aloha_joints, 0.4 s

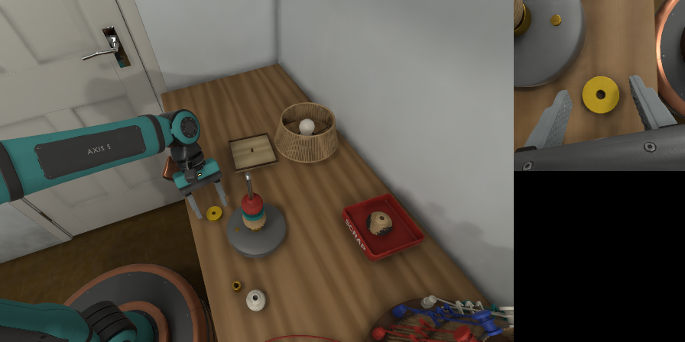R joints -47 -12 127 -25 78 -58, 399 226 841, 18 -43 -89, -92 -39 0, 63. Camera 518 -183 1441, 2 65 -76, 99 -12 -7
[-0.824, -0.209, 2.216, -0.445, 1.370, -1.005, 0.57]

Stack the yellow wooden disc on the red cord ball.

[-0.828, -0.197, 2.245, -0.457, 1.330, -0.985, 0.57]
